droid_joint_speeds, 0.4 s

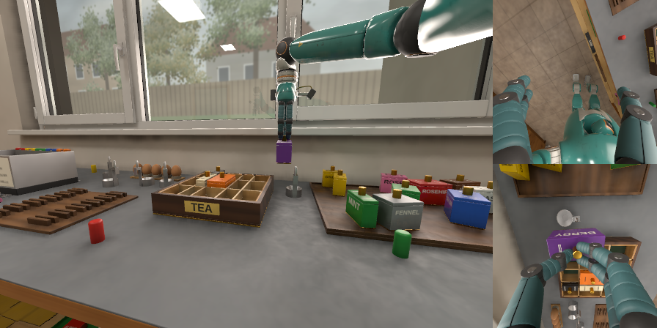R joints 90 99 -59 75 -80 98 59, 478 -559 204, 1 0 -100, -53 85 -1, 3, tips 0 -10 145, 12 10 146, -12 10 146. L joints 142 58 -76 75 -62 115 -34, 486 145 416, 0 0 -100, 0 -100 0, 126, tips 0 75 145, 12 -74 147, -12 -74 147. Torso joints 416. Base. Head -46 9. Camera 165 -67 205, 69 -71 -16, -72 -70 0

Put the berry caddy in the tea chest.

[0.26, -0.55, 0.04, -0.13, -0.27, 0.15, 0.43, 1.00, 0.000, 0.000, 0.000, 0.000, 0.000, 0.000, 0.000, 0.000, 0.000, 0.00, 0.00, 0.00, 0.00, 0.00, 0.00, 0.00, 0.00, 0.000, 0.000, 0.000, 0.000, 0.000, 0.000, 0.000, 0.000, 0.000, 0.000, 0.000, 0.000, 0.000, 0.00, 0.00]
